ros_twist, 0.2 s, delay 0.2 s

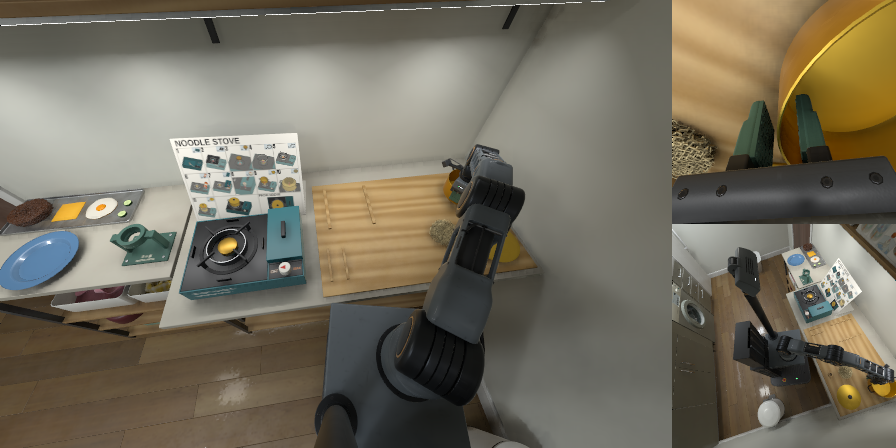R 631 -261 55, 2 -2 -100, 74 -68 3, 24. Base. Camera 12 171 715, 57 4 -82, 7 -100 0

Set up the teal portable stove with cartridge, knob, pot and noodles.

twist: {linear: {x: 0.000, y: 0.000, z: -0.002}, angular: {x: 0.00, y: 0.00, z: 0.00}}
gripper: {position: 0.000}
cmd_vel: {linear: {x: 0.000, y: 0.000}, angular: {z: 0.00}}
